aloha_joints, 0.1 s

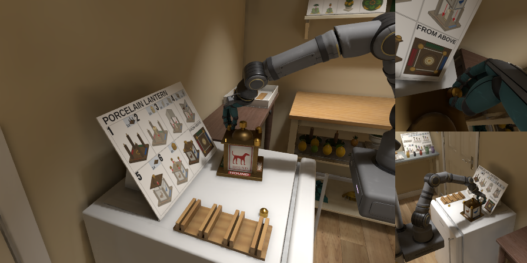R joints -40 31 -33 89 -19 44 68, 573 58 133, 0 1 -100, 74 -67 -1, 12, tips 11 27 103, 20 53 105, 3 51 103. Torso joints 542. Base. Camera 344 825 459, 39 -83 -40, -91 -41 -3
[-0.706, 0.541, -0.580, 1.558, -0.328, 0.771, 1.187, 0.15, 0.011, 0.027, 0.103, 0.020, 0.053, 0.105, 0.003, 0.051, 0.103, 0.542, 0.000, 0.000, 0.000]

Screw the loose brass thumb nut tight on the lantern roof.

[-0.712, 0.785, -0.654, 1.215, -0.215, 1.217, 1.577, 0.00, 0.018, 0.049, 0.094, 0.017, 0.036, 0.098, 0.003, 0.046, 0.101, 0.542, 0.000, 0.000, 0.000]
